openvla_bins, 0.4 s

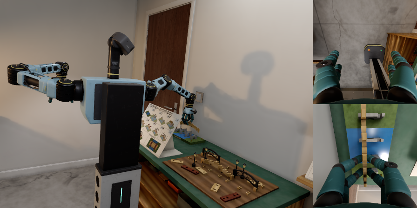R 253 158 1765, -10 98 16, -83 1 -56, 2, tips 18 -10 130, 19 9 131, -19 9 130, -19 -9 130. L -632 -24 1414, -9 98 18, 86 -1 51, 112, tips 19 66 131, 19 -66 131, -19 -66 131, -19 66 131. Base. Camera 567, 9 -98 -18

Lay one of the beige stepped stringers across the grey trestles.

125 142 134 128 128 128 0 128 128 128 128 128 128 128 128 128 128 128 128 128 128 128 128 128 128 255 128 128 128 128 128 128 128 128 128 128 128 128 128 128 128
